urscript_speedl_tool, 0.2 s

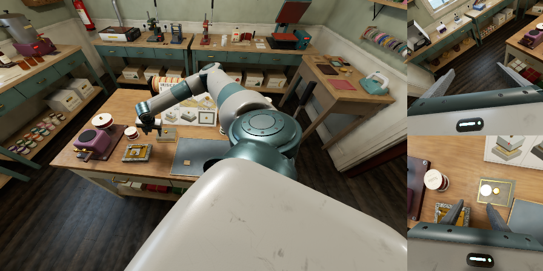R -315 660 546, -18 95 27, 98 18 2, 70. L -566 213 -327, -71 58 38, 56 16 81, 128. Base. Head -59 51. Camera 769, 0 78 63, 100 0 0

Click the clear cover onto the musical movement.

speedl(in_tool([0.110, 0.137, -0.002, 0.13, 0.38, -1.23]), a=5) # right
rq_move(115) # right
speedl(in_tool([0.001, 0.001, -0.001, 0.00, 0.00, 0.00]), a=5) # left
rq_move(0) # left
set_base([0.000, 0.000, 0.00])
set_head([0.00, 0.00])
